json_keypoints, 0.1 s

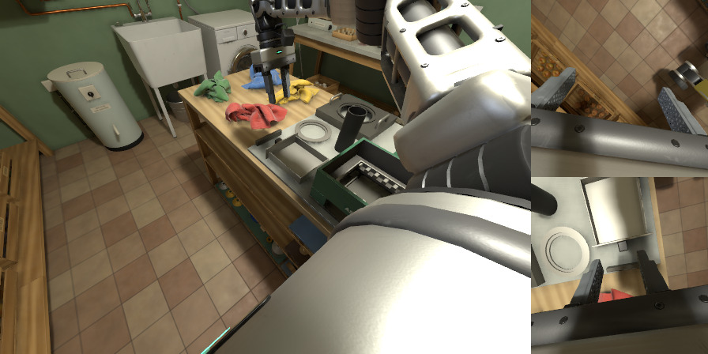R 495 -414 200, -31 0 -95, -1 100 0, 46. L 405 238 290, 26 0 -97, -84 -50 -23, 110. Base. Head -38 50. Camera 100 -48 473, 50 -40 -76, -62 -78 0
{"right": {"points": [532.8, -414.4, 314.2, 495.5, -447.4, 200.1, 495.1, -381.6, 200.2]}, "left": {"points": [374.3, 237.7, 405.8, 350.9, 205.7, 275.2, 459.8, 270.3, 304.6]}, "base": [0.0, 0.0, 0.000], "head": [-0.672, 0.871]}

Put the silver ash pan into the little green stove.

{"right": {"points": [552.0, -414.3, 306.2, 514.7, -447.3, 192.2, 514.4, -381.5, 192.2]}, "left": {"points": [374.9, 238.0, 405.5, 351.4, 206.0, 274.9, 460.4, 270.6, 304.2]}}
